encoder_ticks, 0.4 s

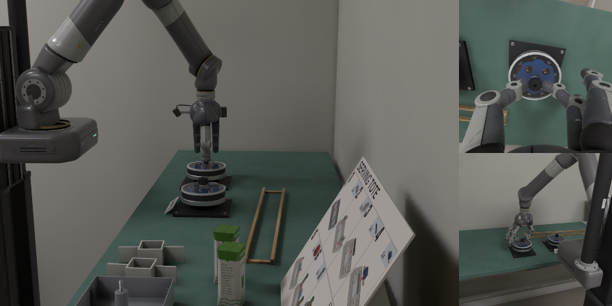R joints 6 33 41 116 163 -49 152, 480 236 97, -1 3 -100, -7 100 3, 25, tips 0 -26 175, 30 95 177, 0 23 178, -30 95 176. Torso joints 793. Base. Camera 640 -1629 519, -5 97 -22, 100 5 0
2118,2422,2518,3365,3903,1495,3773,25,0,-26,175,30,95,177,0,23,178,-30,95,176,793,0,0,2048

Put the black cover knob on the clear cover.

2230,2511,2677,3354,3783,1397,3397,33,0,-29,175,30,108,170,0,27,178,-30,108,170,794,0,0,2048
